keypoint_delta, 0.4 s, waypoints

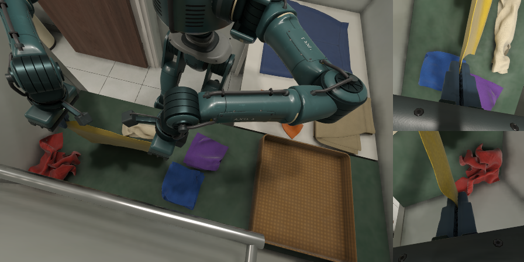R -351 479 201, -35 93 -6, -24 -16 -96, 2. L -80 478 137, -32 94 -6, 24 14 96, 2. Base. Camera 1530, 4 93 36, 100 -5 0

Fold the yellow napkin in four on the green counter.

R486531473509502481511501490 L493534472496498484498498493 B500500500
